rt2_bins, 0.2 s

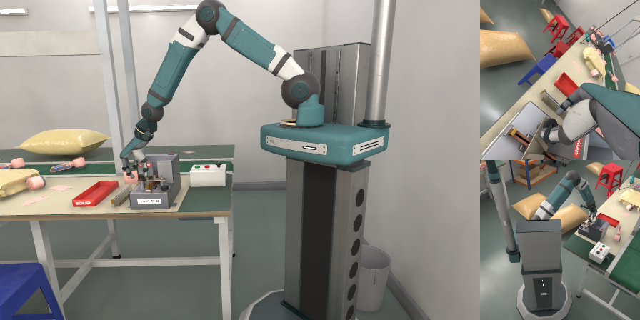R 395 -457 114, -17 5 -98, 68 -71 -16, 25, tips 23 16 125, 15 68 125, 6 44 74. Base. Camera 788 542 419, -64 -72 -25, -74 67 -2

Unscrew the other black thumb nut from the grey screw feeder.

0 128 128 128 128 128 128 231 126 130 128 128 128 128 128 128 128 128 128 128
